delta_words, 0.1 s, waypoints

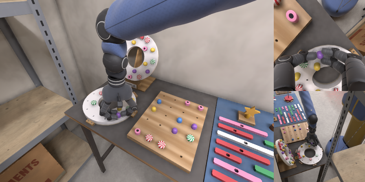R -82 439 376, -5 100 1, -98 -5 -17, 10, tips 0 -18 157, 15 14 158, -15 15 158. Base. Camera 1263, 0 62 78, 100 1 0

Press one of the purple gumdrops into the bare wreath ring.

R down 3 tipnear 1 close 1t500499500i500501500m500501500 B500500500
